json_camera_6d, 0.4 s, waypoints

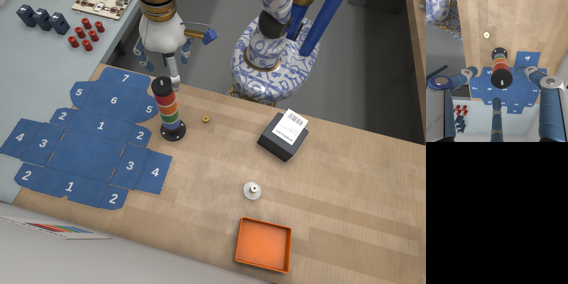R -101 -168 520, -6 39 92, -66 68 -33, 77, tips 0 -47 147, 40 23 146, -40 23 146. Base. Camera 718, 5 -39 -92
{"arm": {"position": [-0.101, -0.168, 0.520], "rotation": [0.749, 0.627, -0.215, -0.660, 0.677, -0.326], "gripper": 0.077, "thumb": [0.000, -0.047, 0.147], "index": [0.040, 0.023, 0.146], "middle": [-0.040, 0.023, 0.146]}, "base": [0.000, 0.000, 0.000]}

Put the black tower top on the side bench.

{"arm": {"position": [-0.123, -0.160, 0.517], "rotation": [0.707, 0.667, -0.234, -0.704, 0.634, -0.320], "gripper": 0.078, "thumb": [0.000, -0.047, 0.147], "index": [0.041, 0.024, 0.147], "middle": [-0.041, 0.024, 0.146]}, "base": [0.000, 0.000, 0.000]}
